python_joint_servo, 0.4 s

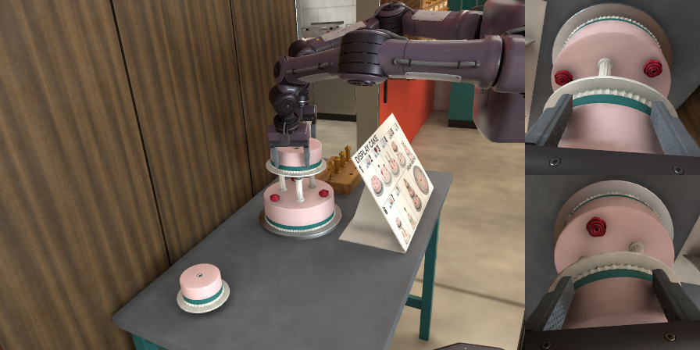R joints 100 33 -116 64 -67 28 30, 610 -227 228, -1 24 -97, -100 -7 -1, 77. L joints 96 -2 -111 53 -61 24 65, 598 -68 229, 2 -27 -96, 100 8 0, 77. Torso joints 836. Base. Camera 316 1022 696, 30 -86 -40, -95 -28 -10
right.servo_j([1.737, 0.569, -2.027, 1.108, -1.164, 0.496, 0.524])
right.gripper.move(0.077)
left.servo_j([1.675, -0.028, -1.943, 0.923, -1.068, 0.427, 1.138])
left.gripper.move(0.077)
torso.move(0.836)
base.move(0.000, 0.000, 0.000)

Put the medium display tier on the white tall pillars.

right.servo_j([1.716, 0.562, -2.026, 1.098, -1.148, 0.500, 0.514])
left.servo_j([1.652, -0.036, -1.949, 0.904, -1.048, 0.417, 1.135])
